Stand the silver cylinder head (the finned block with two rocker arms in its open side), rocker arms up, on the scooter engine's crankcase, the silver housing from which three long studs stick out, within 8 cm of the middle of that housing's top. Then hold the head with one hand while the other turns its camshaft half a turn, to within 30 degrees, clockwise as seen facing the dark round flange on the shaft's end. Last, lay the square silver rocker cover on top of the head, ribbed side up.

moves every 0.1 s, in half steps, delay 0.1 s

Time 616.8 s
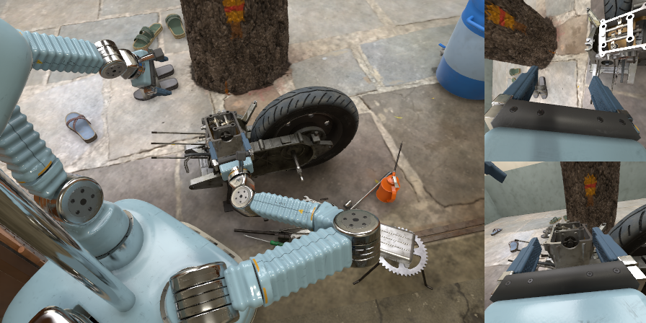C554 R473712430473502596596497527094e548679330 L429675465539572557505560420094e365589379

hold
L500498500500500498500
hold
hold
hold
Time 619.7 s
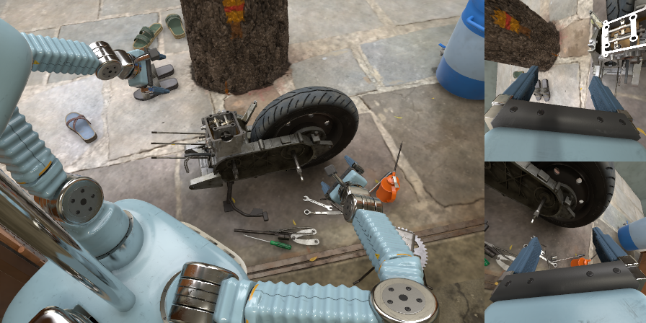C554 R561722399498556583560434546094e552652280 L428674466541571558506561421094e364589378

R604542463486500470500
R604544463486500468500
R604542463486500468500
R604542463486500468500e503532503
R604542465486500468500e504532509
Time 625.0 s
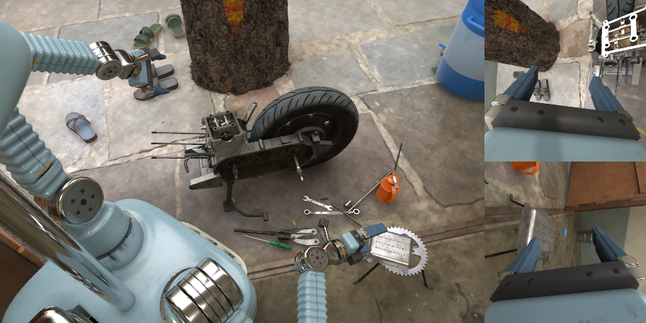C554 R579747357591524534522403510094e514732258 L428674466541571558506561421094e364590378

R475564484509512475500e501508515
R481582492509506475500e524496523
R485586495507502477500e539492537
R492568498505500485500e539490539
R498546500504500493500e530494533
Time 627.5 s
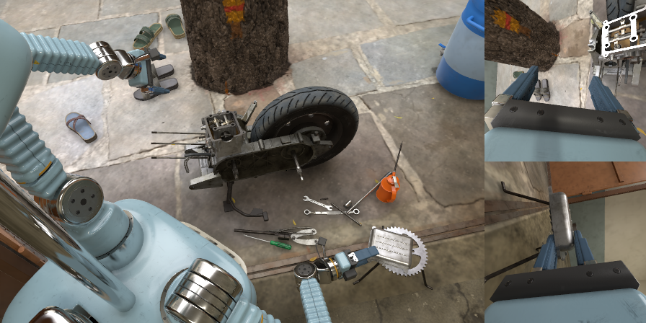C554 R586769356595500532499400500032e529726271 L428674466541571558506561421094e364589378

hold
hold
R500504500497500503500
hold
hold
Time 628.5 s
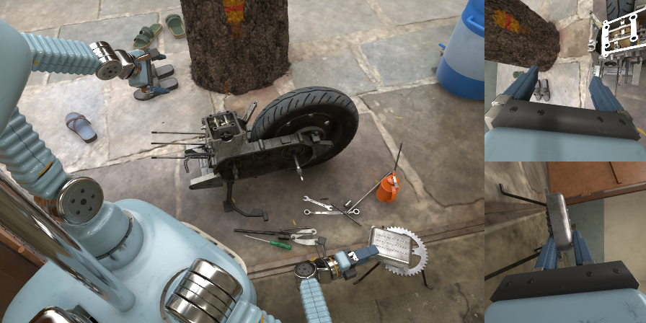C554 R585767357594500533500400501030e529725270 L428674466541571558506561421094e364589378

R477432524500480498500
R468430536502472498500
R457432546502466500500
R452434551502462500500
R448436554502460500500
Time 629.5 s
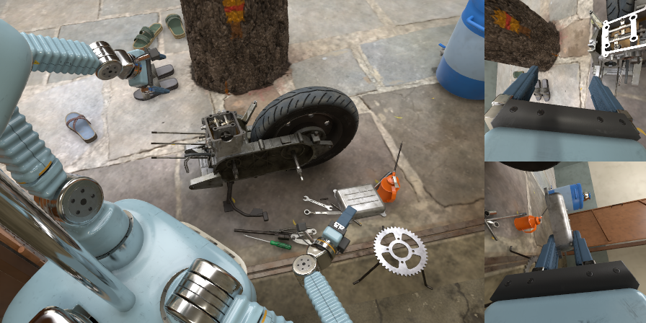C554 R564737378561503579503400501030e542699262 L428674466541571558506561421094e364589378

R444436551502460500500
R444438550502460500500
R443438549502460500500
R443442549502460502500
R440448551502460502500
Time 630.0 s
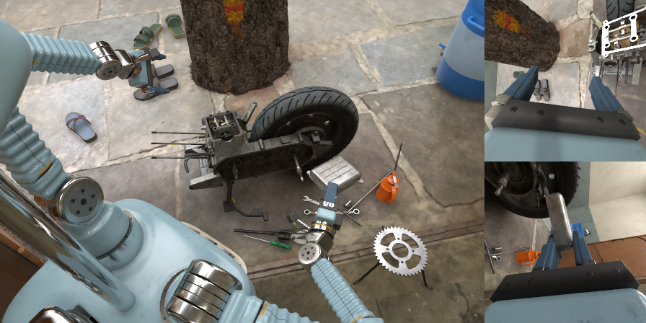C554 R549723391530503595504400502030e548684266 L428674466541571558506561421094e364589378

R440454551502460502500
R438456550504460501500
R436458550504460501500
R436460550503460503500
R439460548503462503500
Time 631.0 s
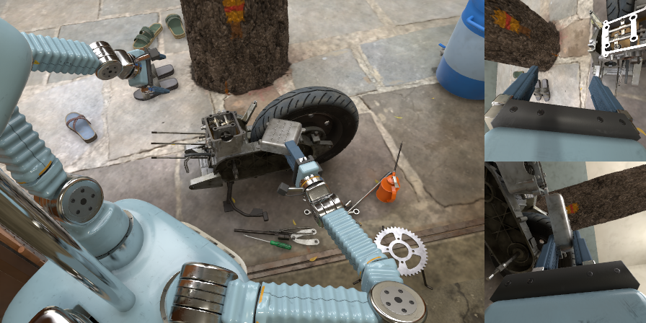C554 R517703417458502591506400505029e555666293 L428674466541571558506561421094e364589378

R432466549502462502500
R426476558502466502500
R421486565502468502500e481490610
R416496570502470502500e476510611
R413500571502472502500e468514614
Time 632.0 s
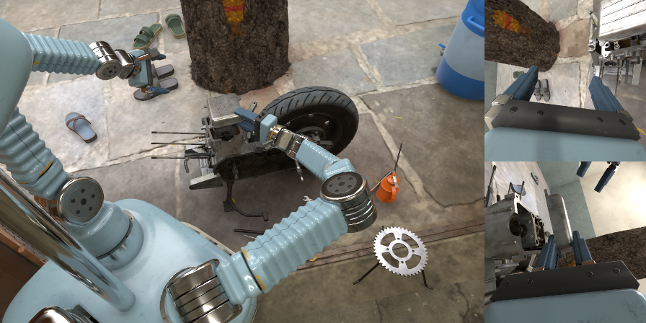C554 R481700445420500560506400507029e543660341 L428674466541571558506561421094e364589377

hold
hold
hold
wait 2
R502496498502500502500
hold
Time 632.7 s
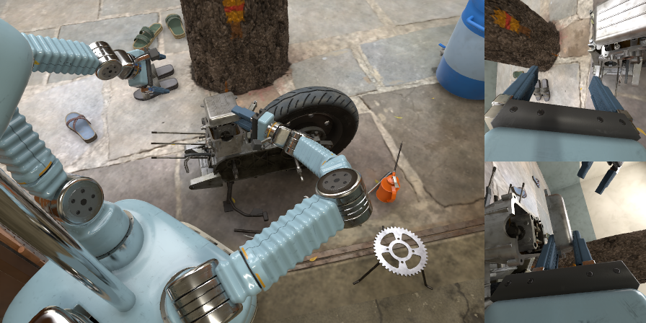C554 R480700447419500559505400507029e541660344 L428674466541571558506561421094e364590377

hold
R500496498
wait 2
R498504498500498500500
R497514497498496498500
R494526499497496495500
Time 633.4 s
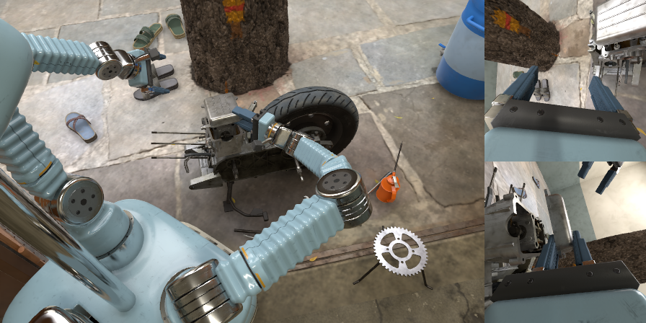C554 R480701446418500558505400507029e541661344 L428674466541571558506561421094e364590377

R494530499497496495500
R497530497497496495500
R498526498497498495500
R498518498
R498512498498500498500
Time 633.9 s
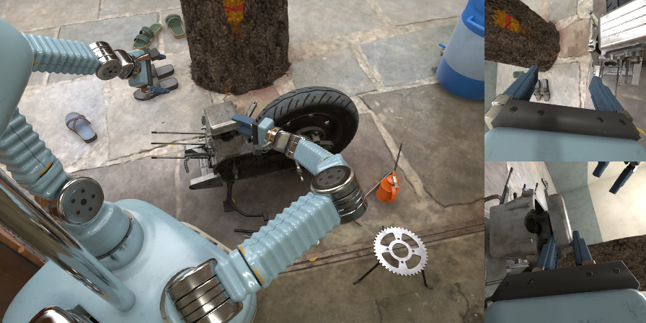C554 R479709446417506555500401511029e539662347 L428674466541571558506561421094e364590377

hold
hold
hold
hold
R500498498498500498510
R500498498498500498509
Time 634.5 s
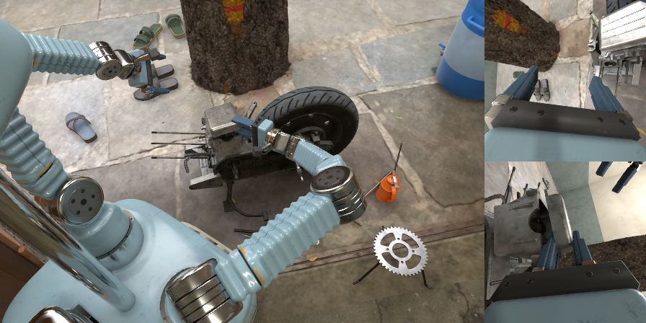C554 R479710446417506555500401511029e539663347 L428674466541571558506561421094e364590377

hold
hold
hold
R500496498
R507496495e505506495
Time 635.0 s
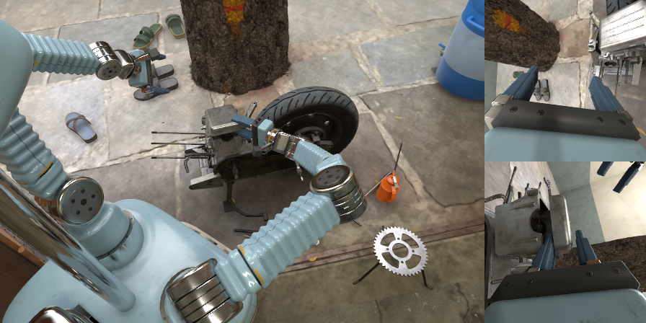C554 R479710446417507555499401512038e539662347 L428674466541571558506561421094e364590377

R515496489
R521496486
R524494483
R525494481
R529492478
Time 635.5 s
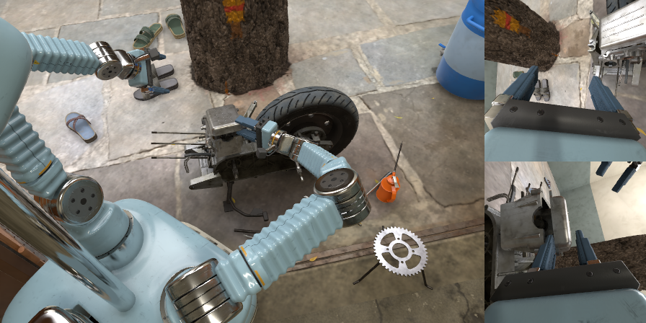C554 R483710444417507555499401512038e541662345 L428674466541571558506561421094e364589378

R538488475
R552480468e517486467
R564466460500500500540e519476459
R574450452500498500540e518464453
R571444456500498500540
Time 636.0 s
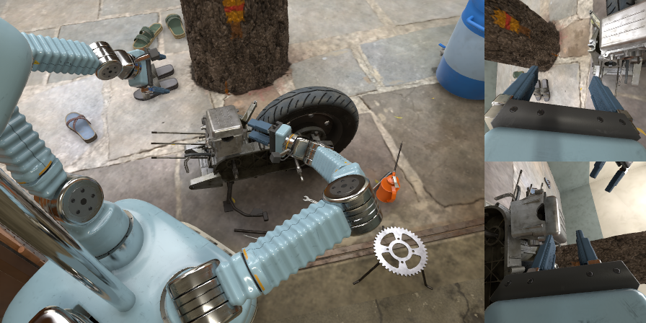C554 R494707436417507556499401512046e545657337 L428674466541571558506561421094e364589378

R557450465500500500533
R538464477e499468484
R517480489
hold
R498496500
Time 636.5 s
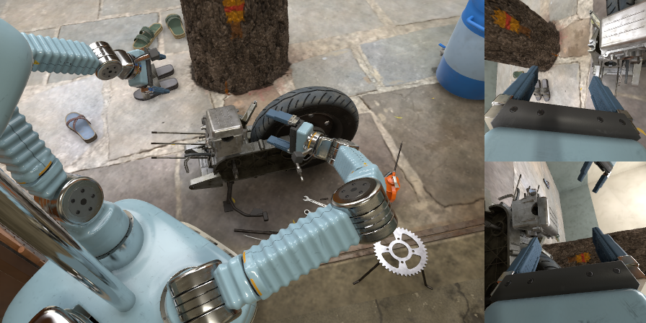C554 R506697429417508556499401512094e546648330 L428674466541571558506561421094e364589378

hold
hold
hold
R498498500
R498498502
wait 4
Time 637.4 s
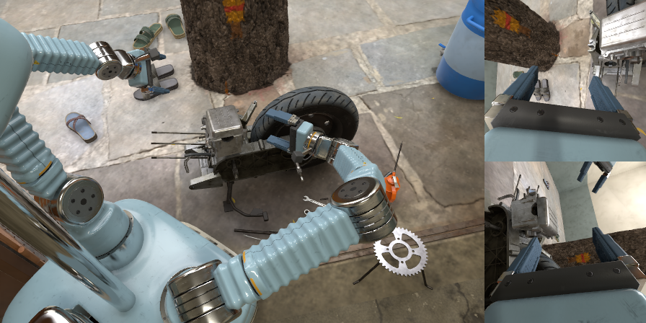C554 R506697429417508555499401512094e546648330 L428674466541571558506561421094e364589378

hold
hold
hold
hold
hold
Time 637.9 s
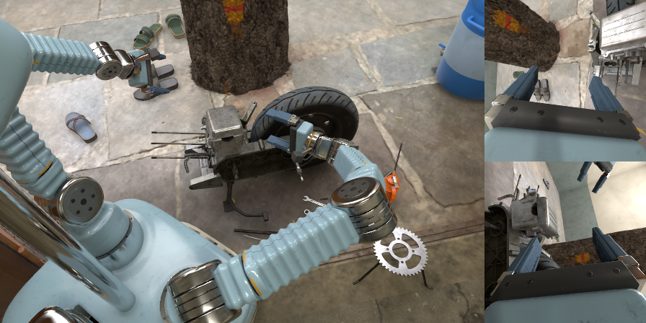C554 R506697429417508555499401512094e546648330 L428674466541571558506561421094e364589378

done
